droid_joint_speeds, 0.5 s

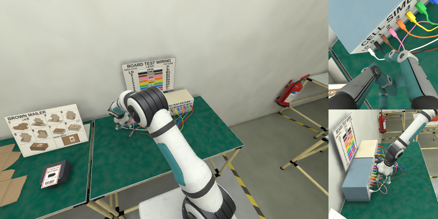R joints -24 44 87 -31 27 -124, 732 231 1011, 47 -5 -88, -88 10 -47, 39, tips 0 28 100, 18 -6 146, 16 22 109, -16 22 108, -19 -5 146. Torso joints 780. Base. Camera 21 161 1731, 69 -24 -68, -32 -95 0

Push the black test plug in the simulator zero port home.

[0.00, 0.04, -0.17, 0.12, 0.79, 1.32, 0.75, 0.000, 0.000, 0.000, 0.000, 0.000, 0.000, 0.000, 0.000, 0.000, 0.000, 0.000, 0.000, 0.000, 0.000, 0.000, 0.000, 0.000, 0.000, 0.000]
